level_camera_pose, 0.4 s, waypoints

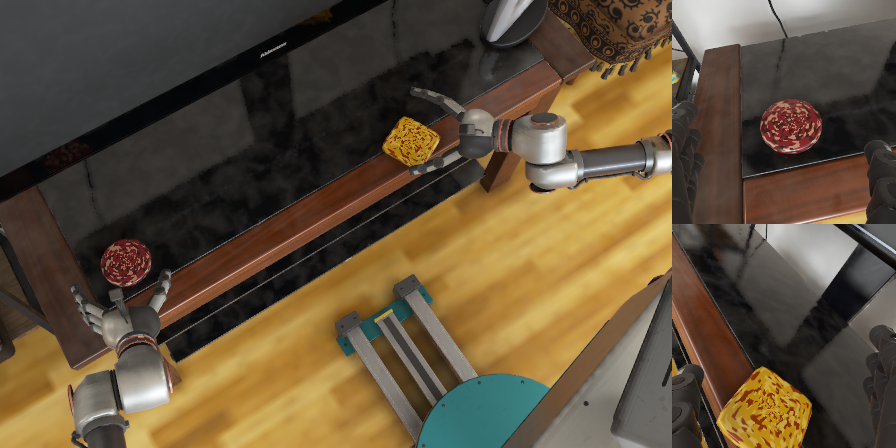R 162 1134 639, -90 36 26, 5 -48 87, 126, tips 0 -75 145, 23 74 147, 0 74 147, -23 74 147. L -374 1132 324, -38 52 77, 93 16 34, 126, tips 0 76 145, 23 -74 147, 0 -74 147, -23 -74 147. Base. Camera 1891, 0 93 37, 100 0 0
R540784410410536526505452587126t500500500i500500500m500500500r500500500 L407783331462552577593516534126t500500500i500500500m500500500r500500500 B500500500

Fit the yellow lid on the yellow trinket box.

R546791411419529551546478586126 L402790337464530588593519531126
